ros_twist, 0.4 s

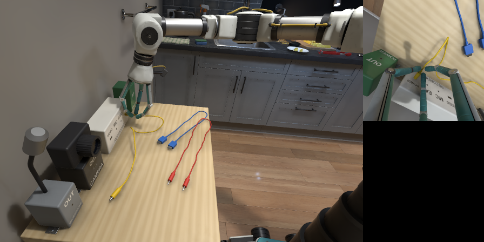R 714 -217 52, 20 1 -98, -13 99 -1, 11, tips 0 -13 199, 9 6 199, -11 6 199. Camera 480 338 445, 9 -81 -58, -99 -15 6

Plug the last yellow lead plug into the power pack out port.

twist: {linear: {x: -0.016, y: 0.006, z: 0.031}, angular: {x: 0.00, y: 0.00, z: 0.02}}
gripper: {position: 0.019}
thumb: {thumb_x: 0.000, thumb_y: 0.001, thumb_z: 0.002}
index: {index_x: -0.003, index_y: -0.001, index_z: 0.002}
middle: {middle_x: 0.000, middle_y: 0.000, middle_z: 0.000}
